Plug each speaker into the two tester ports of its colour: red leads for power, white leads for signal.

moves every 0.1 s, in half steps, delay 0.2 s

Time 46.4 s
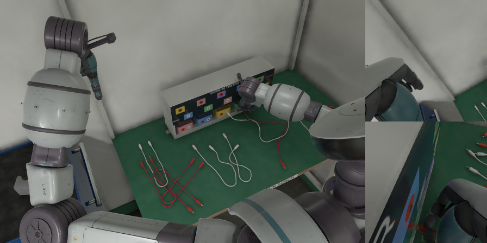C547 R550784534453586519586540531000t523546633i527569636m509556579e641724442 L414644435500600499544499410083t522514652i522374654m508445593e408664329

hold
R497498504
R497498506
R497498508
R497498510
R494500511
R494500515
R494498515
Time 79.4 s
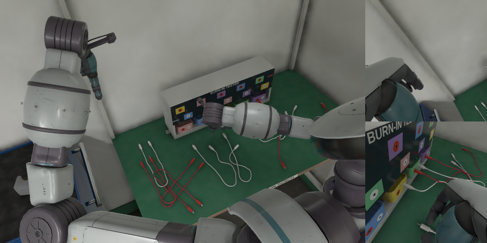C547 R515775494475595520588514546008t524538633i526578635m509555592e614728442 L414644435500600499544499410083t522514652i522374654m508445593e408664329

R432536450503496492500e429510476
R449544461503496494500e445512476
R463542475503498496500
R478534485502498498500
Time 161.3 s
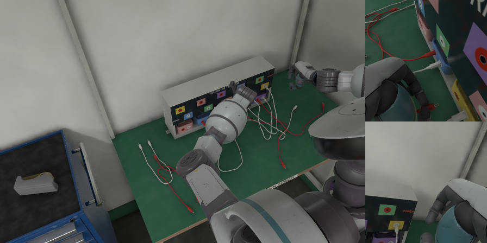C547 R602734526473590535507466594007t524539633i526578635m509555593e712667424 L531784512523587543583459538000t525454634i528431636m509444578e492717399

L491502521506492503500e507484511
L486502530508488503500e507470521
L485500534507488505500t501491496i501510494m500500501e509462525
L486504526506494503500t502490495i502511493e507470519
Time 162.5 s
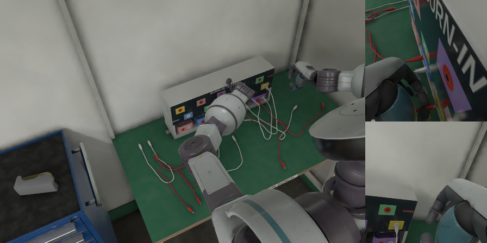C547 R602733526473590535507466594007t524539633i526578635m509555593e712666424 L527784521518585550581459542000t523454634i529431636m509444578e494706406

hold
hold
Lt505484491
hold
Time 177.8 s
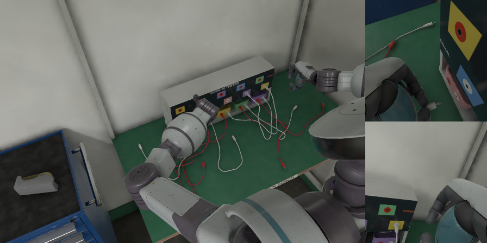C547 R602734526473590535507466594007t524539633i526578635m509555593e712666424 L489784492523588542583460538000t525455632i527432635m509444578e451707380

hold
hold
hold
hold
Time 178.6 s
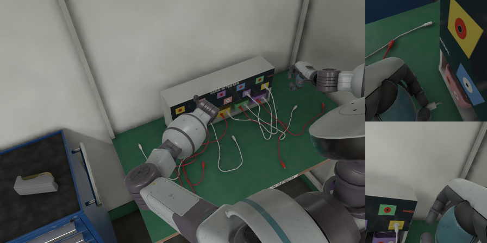C547 R602734526473590535507466594007t524539633i526578635m509555593e712666424 L489784492523588542583460538000t525455632i527432635m509444578e451708380

hold
hold
L495500507502498500500
L490502517504498501500
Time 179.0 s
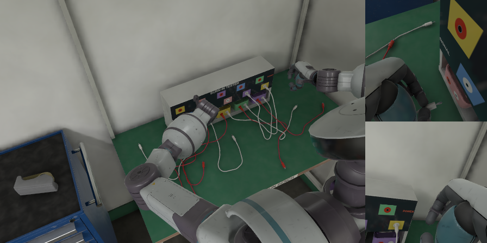C547 R602734526473590535507466594007t524539633i526578635m509555593e712666424 L489784492523588542583460538000t525455632i527432635m509444578e451708380

L488502525
L488502527502500500500
L489500523
L492500515
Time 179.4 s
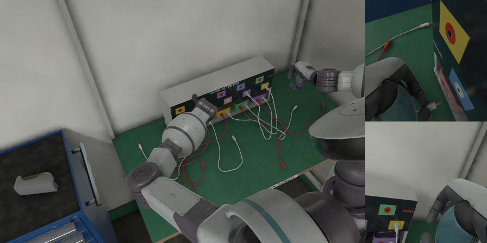C547 R602733526473590535507466594007t524539633i526578635m509555593e712666424 L487785496522587544583459538000t525455632i527432635m509444578e452708381

L495498509
L497498508e501492508
L497498506
L497500506
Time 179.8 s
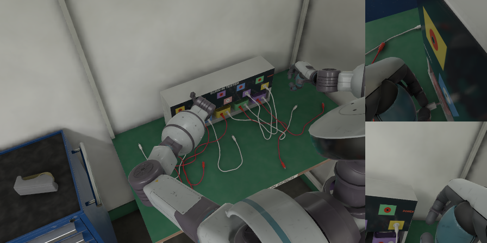C547 R602733526473590535507466594007t524539633i526578635m509555593e712666424 L485785499522587544583459538000t525455632i527432635m509444578e454707383

hold
hold
hold
L500500502
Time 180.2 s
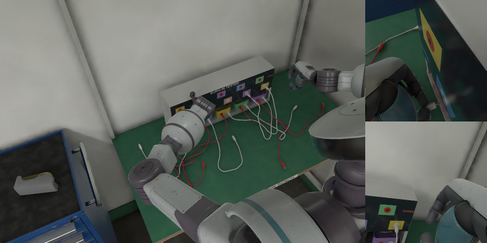C547 R602733526473590535507466594007t524539633i526578635m509555593e712666424 L485784500522587544583459538000t524455632i527432635m509444578e454706384

hold
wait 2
L497500504
L497500506
L495500509
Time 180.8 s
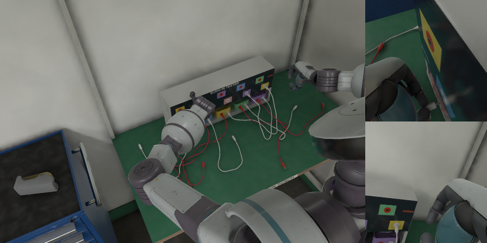C547 R602733526473590535507466594007t524539633i526578635m509555593e712666424 L485784500522587544583459538000t524455632i527432635m509444578e454706384

L494500511
L494500511
L494500511
L494498513
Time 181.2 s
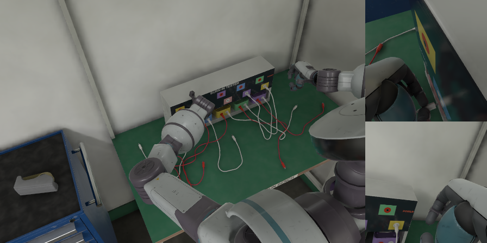C547 R602733526473590535507466594007t524539633i526578635m509555593e712666424 L485784501522587544583459538000t524455632i527432635m509444578e454706384

L492500515
L492500517
L491500519
hold
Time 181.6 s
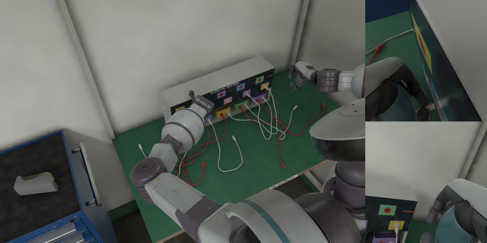C547 R602733526473590535507466594007t524539633i526578635m509555593e712666424 L484784502522587544583459538000t523455632i527432635m509444578e455706385

L494500515
hold
hold
Lt502493497i502508496
L495500509t499500500i500501500
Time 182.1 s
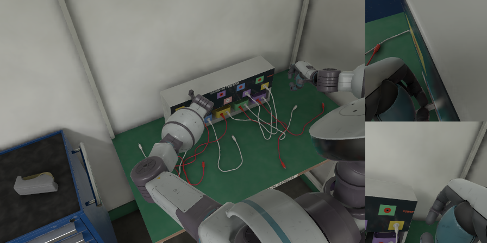C547 R602733526473590535507466594007t524539633i526578635m509555593e712666424 L484784503522587545583459538000t522455632i527431635m509444578e456706385

L497500508t500501500i500499500
L497500504t501501500
L502502498t501501500i500499500
L503500494t501502500i500499500
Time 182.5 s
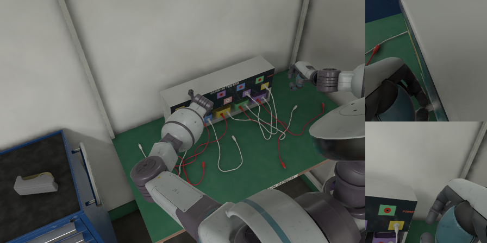C547 R602733526473590535507466594007t524539633i526578635m509555593e712666424 L483784503522587545583459538000t521456632i527430636m509444578e456706386

L501496494t500506501i499494500m500500501
L499490492t501506501i499491500m500501506
L500480488t501504501i499494500m500501507
L503472482t501501501m500500507
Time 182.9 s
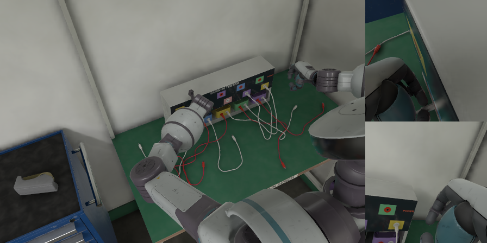C547 R602734526473590535507466594007t524539633i526578635m509555593e712667424 L484784502522587544583459538004t522460632i527426635m509444579e455706385

L504460472500506502500m500500507e468480483
L505446464500514502500t501499500m500500506e459472478
L504436458497524504500m500501505e450468469
L504434454497534504500e444466464
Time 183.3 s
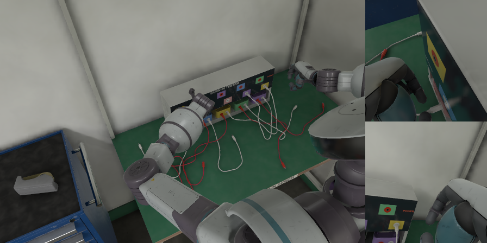C547 R602734526473590535507466594007t524539633i526578635m509555593e712666424 L484777498523587544585460535008t523462633i526422636m509445589e451704382

L503444452497546504500e439464457
L498454453497554506500e438464451
L497472453499560506500e443468446
L497490451499564506500e448474442
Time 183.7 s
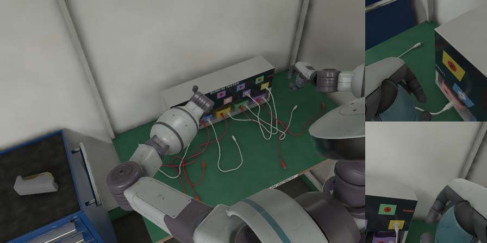C547 R602734526473590535507466594007t524539633i526578635m509555593e712667424 L485764488530588536592463512007t524461633i526422636m509446592e439697375

L495500453501564506500e452476441
L497506453501564506500e456480441
L497510451501564506500e458482442
L497510453503566506500e462482442
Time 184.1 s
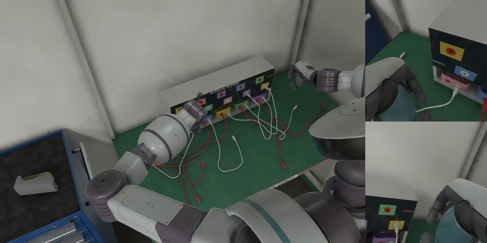C547 R602734526473590535507466594007t524539633i526578635m509555593e712666424 L485763477538590520590468470007t524461633i526422636m509446592e428691364

L497510453505566505500e464482442
L498508453505564505500e467480445
L499514451505564505500e473482448
L498512455506564503500e476480452
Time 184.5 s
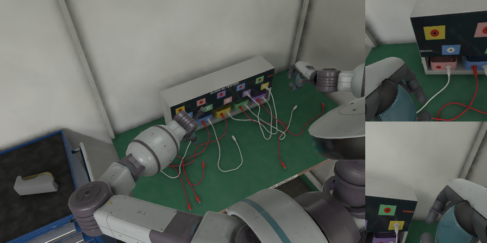C547 R602733526473590535507466594007t524539633i526578635m509555593e712666424 L485765466539592503568474431007t524461633i526422636m509446592e420687352

L498516455506564503500e478480456
L500520454506564501500e481484463
L501522452506564501500e484484468
L500520454508564501500e487484474
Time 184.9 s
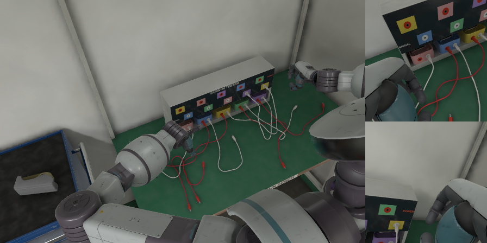C547 R602734526473590535507466594007t524539633i526578635m509555593e712666424 L485768456534593490530479407007t524461633i526422636m509446592e415683342

L498522453508564499500
L500526454506564499500
L500524454506564497500
L502526454506564497500
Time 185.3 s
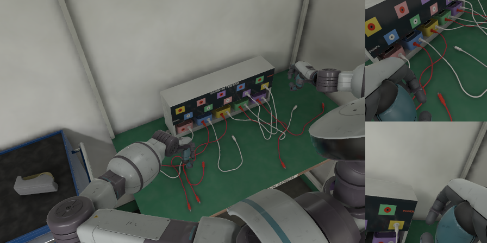C547 R602734526473590535507466594007t524539633i526578635m509555593e712666424 L485772445527594480485484402007t524461633i526422636m509446592e412681337

L503528452505564497500
L505528452505564497500
L505532452505564495500e509526505
L504536454503560494500e511526510
